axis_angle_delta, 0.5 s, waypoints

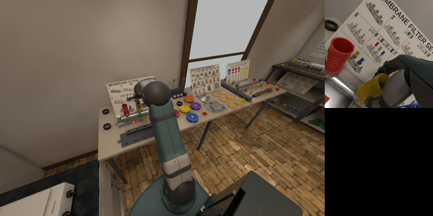R 689 -155 137, 0 0 -100, 97 -26 0, 50, tips 14 14 124, 24 78 125, 6 79 125. Base. Head -38 41. Camera 7 121 709, 60 -47 -65, -62 -79 0

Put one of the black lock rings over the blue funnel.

position: 0.0 -0.2 5.1; gripper: 5.0; thumb: 0.1 0.0 0.0; index: 0.0 0.1 0.0; middle: 0.0 0.1 0.0
base: 0.0 0.0 0.0
